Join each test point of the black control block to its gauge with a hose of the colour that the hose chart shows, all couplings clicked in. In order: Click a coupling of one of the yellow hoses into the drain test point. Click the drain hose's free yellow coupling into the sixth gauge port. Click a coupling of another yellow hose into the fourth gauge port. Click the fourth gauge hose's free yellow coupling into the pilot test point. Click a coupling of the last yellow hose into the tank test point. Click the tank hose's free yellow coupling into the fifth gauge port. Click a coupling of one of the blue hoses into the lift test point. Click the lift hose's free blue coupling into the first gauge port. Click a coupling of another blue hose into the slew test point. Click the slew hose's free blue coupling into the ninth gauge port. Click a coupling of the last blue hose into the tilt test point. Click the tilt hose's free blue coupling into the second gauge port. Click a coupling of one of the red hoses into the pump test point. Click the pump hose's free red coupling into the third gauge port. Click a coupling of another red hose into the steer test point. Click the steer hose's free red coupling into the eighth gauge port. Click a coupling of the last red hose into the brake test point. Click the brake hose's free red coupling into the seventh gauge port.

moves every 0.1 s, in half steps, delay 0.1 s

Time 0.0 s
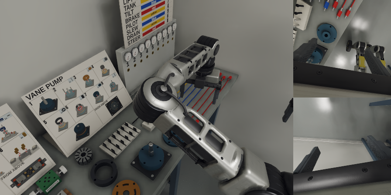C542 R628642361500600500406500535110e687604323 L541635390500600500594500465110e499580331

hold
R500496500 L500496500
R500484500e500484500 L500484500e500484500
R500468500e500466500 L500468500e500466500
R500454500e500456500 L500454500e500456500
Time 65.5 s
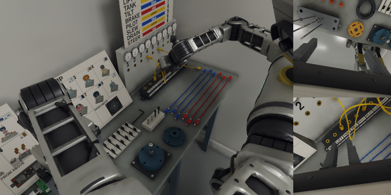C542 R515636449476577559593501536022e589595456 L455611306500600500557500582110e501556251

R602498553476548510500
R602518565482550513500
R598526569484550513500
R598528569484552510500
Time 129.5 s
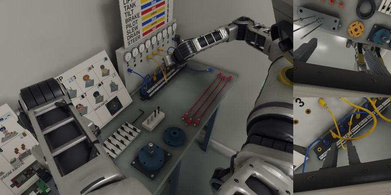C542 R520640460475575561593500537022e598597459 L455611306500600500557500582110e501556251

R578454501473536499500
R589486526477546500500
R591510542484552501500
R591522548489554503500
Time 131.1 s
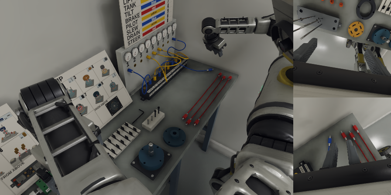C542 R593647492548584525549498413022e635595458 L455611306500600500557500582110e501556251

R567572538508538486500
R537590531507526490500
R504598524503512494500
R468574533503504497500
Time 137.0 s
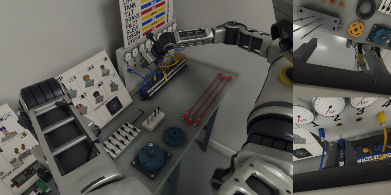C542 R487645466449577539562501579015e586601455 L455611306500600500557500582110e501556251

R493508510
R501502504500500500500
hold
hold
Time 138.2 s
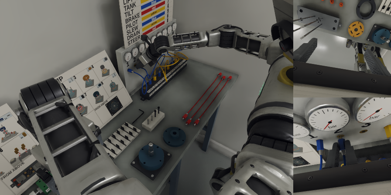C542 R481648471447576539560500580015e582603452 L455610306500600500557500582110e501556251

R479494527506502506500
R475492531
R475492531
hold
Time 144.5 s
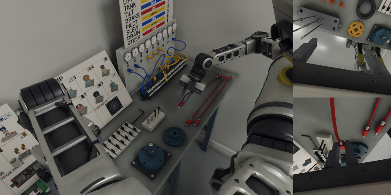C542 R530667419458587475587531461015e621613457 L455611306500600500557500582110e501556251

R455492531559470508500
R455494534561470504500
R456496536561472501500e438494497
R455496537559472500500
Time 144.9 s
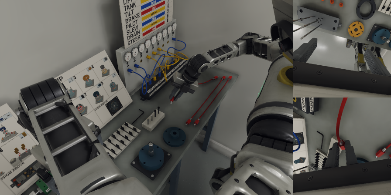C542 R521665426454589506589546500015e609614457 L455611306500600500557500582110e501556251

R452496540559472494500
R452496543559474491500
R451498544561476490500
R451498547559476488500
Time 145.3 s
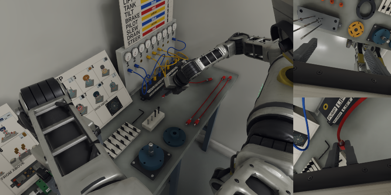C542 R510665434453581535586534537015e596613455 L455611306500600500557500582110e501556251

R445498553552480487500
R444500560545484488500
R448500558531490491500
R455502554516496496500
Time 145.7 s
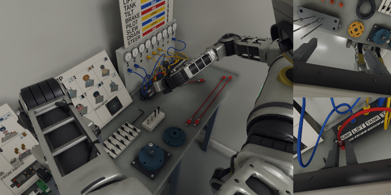C542 R499664446453567558581506559015e584611451 L455611306500600500557500582110e501556251

R462502550504498499500
R466502543
R480502526
R494500509
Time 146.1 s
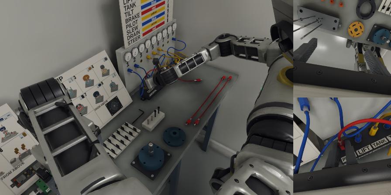C542 R490665457453564561580500561015e580611450 L455611306500600500557500582110e501556251

hold
hold
hold
hold
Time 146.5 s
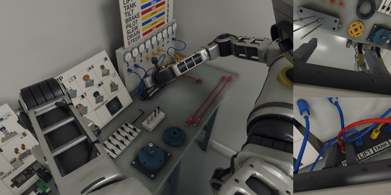C542 R489665458453563561579500561015e580610449 L455611306500600500557500582110e501556251

hold
hold
hold
hold
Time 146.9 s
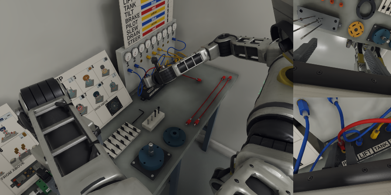C542 R489665458453564561579500561015e580610449 L455611306500600500557500582110e501556251

hold
hold
R500510500
R499518499503500500500
R500522497501500499500
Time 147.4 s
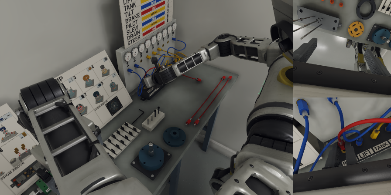C542 R489665458453564561580500561015e580611449 L455611306500600500557500582110e501556251

R501520499
R503520500499500499500
R504524499497500497500
R507534499496500496500
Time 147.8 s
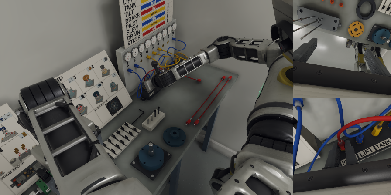C542 R489669458453563562580500561015e579613448 L455610306500600500557500582110e501556251

R508542497494500492500
R510550499493500490500
R511556497
R511550497491500492500
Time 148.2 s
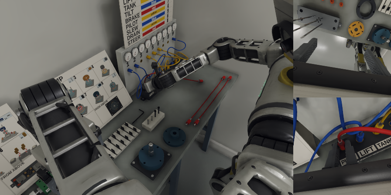C542 R489671458453563562580499561015e579614448 L456610306500600500557500582110e501556251

R511548497
R508534497493500493500
R504518499496500496500
R500506500497500497500e494492500
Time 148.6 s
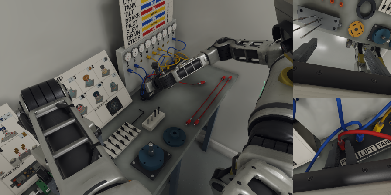C542 R489671458453562562580500561015e579614448 L456611306500600500557500582110e501556251

R499496501500500500500
R497494500
hold
hold
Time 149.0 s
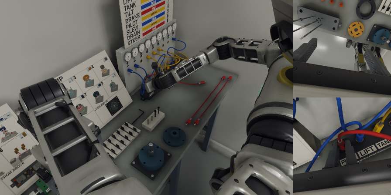C542 R489671458453563562580500561015e579613448 L455611306500600500557500582110e501556251

R500494497500500500510
R504492493500500500507
R517484480
R528470469499500499500
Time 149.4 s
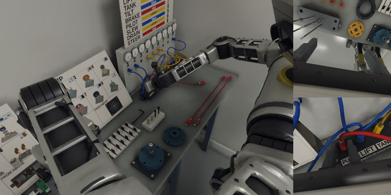C542 R489670457453563562580500561022e579613448 L455610306500600500557500582110e501556251

R537444455496500496500
R542424443493500493500
R546414439490500493500
R545412440487500490500
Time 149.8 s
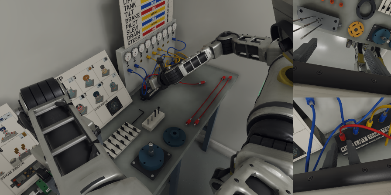C542 R496659448454566560579500561022e582608451 L455611306500600500557500582110e501556251

R542408446484502487500
R545406455480504486500
R566422476472512486500
R588448500465524487500
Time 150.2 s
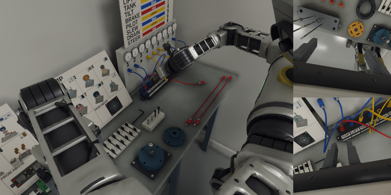C542 R506639436460576552580500560022e583599454 L455611306500600500557500582110e501556251

R599482528465536490500
R602512545469542492500e588500525
R598526549472546492500
R591526548477548492500
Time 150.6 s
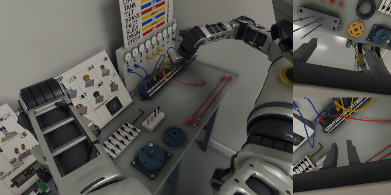C542 R527633440477589539592507539022e598596459 L455611306500600500557500582110e501556251

R582524542483550489500
R574522539486552489500
R568520536490552487500
R564518535494552486500
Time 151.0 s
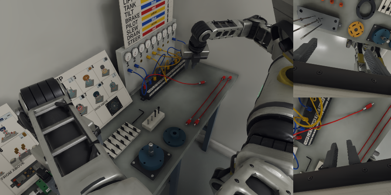C542 R545638450496595531600504501022e612597461 L455611306500600500557500582110e501556251

R558518532499550484500e524488501
R555516529503550486500e514484500
R552514529507550484500e513482501
R551514528508550483500e507480501
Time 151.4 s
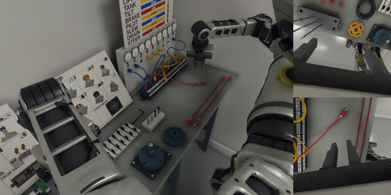C542 R558642457517595526593493463022e618596461 L455610306500600500557500582110e501556251

R548514525513550484500e501476501
R547516524515548484500e501480501
R545520525517546483500e496486501
R545526525520546483500e493488501
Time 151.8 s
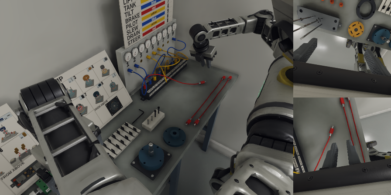C542 R569646463538589524571488431022e619591461 L455611306500600500557500582110e501556251

R545536525523546483500e489490503
R547546524525542483500e484494501
R538570521523536486500e476510502
R524592518517526489500
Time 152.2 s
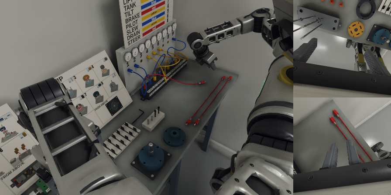C542 R579653468557579522542494410022e617589461 L455611306500600500557500582110e501556250

R493586527510514493500
R461566537
R448542538
R452522534
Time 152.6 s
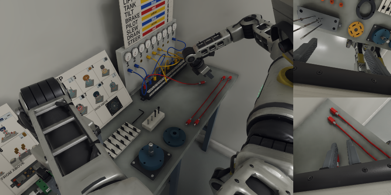C542 R578671474564574520530500405022e606596461 L455610306500600500557500582110e501556251

R470508521
hold
R499500501
hold
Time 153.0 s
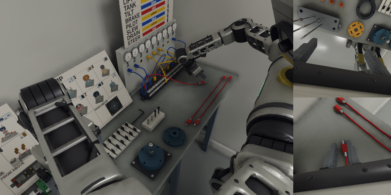C542 R572674479564574520530500405022e599599459 L455611306500600500557500582110e501556251

R500504500
R499522499501500499500
R499542499503500494500
R499542501
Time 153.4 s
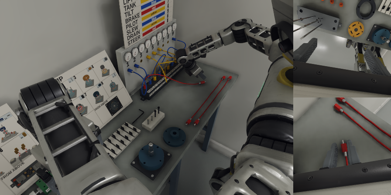C542 R572676479564574521530500405022e598600459 L455611306500600500557500582110e501556251

R499532501
R500524500500500500500
R500520500
R500512500
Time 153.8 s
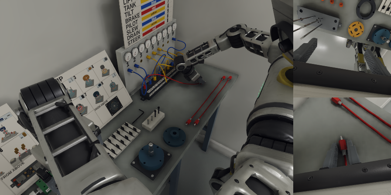C542 R571683479566572521530500405022e595605457 L455611306500600500557500582110e501556251

R500504500
hold
hold
R500500500500500500478
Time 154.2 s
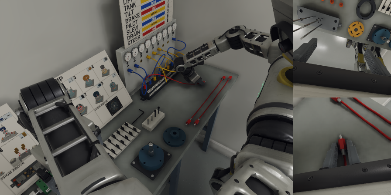C542 R571685479566572521530500405022e594606457 L455611306500600500557500582110e501556251

hold
hold
hold
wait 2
R501476490
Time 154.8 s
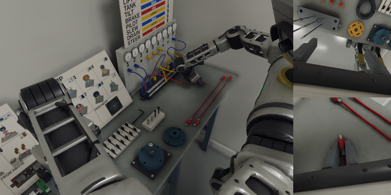C542 R571685479566572521530500405015e594606457 L455611306500600500557500582110e501556251

R501452473e516468510
R501448439e518466510
R502456409499500499500e518476507
R494444410494492503500e516470507
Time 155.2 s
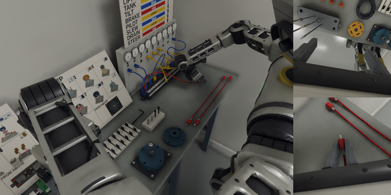C542 R572676470566572522531501405015e597600458 L455611306500600500557500582110e501556251

R480424429487482507500e506450506
R464406465480472511500e510438507
R456398496479464513500e514428503
R452396512479460516500e517432500
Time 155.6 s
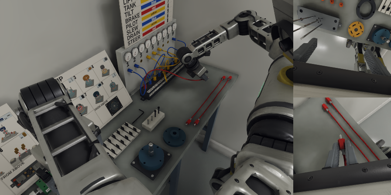C542 R566659458557579524546494412015e600591460 L455611306500600500557500582110e501556251

R448398513479456516500e517442497
R446408514480454514500e513454496
R445420513482454516500
R446438512482452516500
